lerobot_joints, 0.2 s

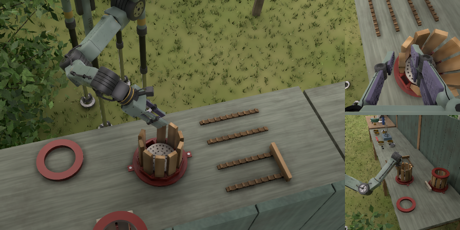R joints 70 79 -49 83 103 -96 142, 767 -218 984, 42 54 -73, 80 -60 1, 30. Torso joints 577. Base. Camera 1361 -658 2058, -44 37 -82, 59 81 5
{"j1.pos": 70.2, "j2.pos": 79.5, "j3.pos": -49.4, "j4.pos": 82.9, "j5.pos": 102.6, "j6.pos": -95.8, "j7.pos": 141.6, "grip.pos": 25, "t1.pos": 576.7, "forward.pos": 0.0, "left.pos": 0.0, "turn_left.pos": 0.0}

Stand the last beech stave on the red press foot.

{"j1.pos": 68.1, "j2.pos": 82.3, "j3.pos": -50.0, "j4.pos": 84.8, "j5.pos": 100.3, "j6.pos": -93.2, "j7.pos": 138.0, "grip.pos": 25, "t1.pos": 577.3, "forward.pos": 0.1, "left.pos": 0.0, "turn_left.pos": 0.0}
